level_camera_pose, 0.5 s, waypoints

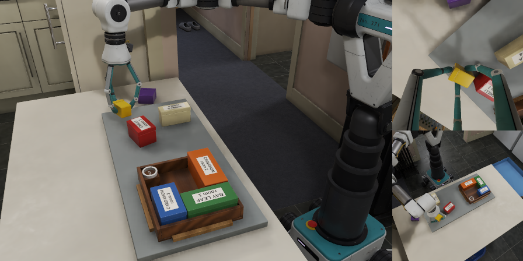R -249 567 995, -5 99 -11, 66 -5 -75, 37, tips 0 -22 199, 24 14 199, -22 12 199. Base. Camera 645, -1 55 83, 100 1 0
R438642499495599489566495425037t500500500i500500500m500500500 B500500500

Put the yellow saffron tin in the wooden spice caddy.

R438641499489595470589496454022t500503499i487497496m512498497
